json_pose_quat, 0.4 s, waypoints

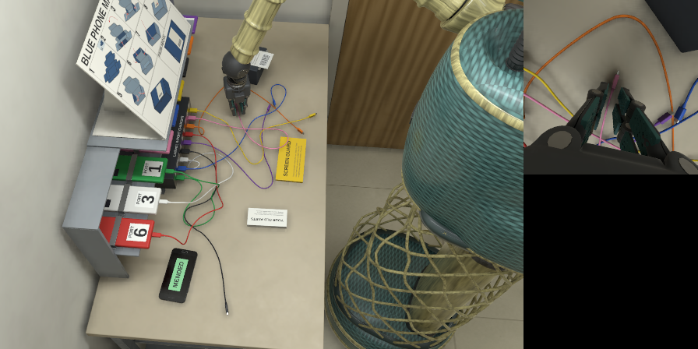R 759 -78 32, 7 -8 -99, -77 -63 0, 19. Base. Camera 182 882 1396, 24 -47 -85, -89 -45 0
{"arm": {"position": [0.759, -0.078, 0.032], "rotation": [0.021, 0.903, -0.427, 0.047], "gripper": 0.019}, "base": [0.000, 0.000, 0.000]}

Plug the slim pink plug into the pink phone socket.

{"arm": {"position": [0.759, -0.077, 0.019], "rotation": [0.021, 0.903, -0.427, 0.048]}}
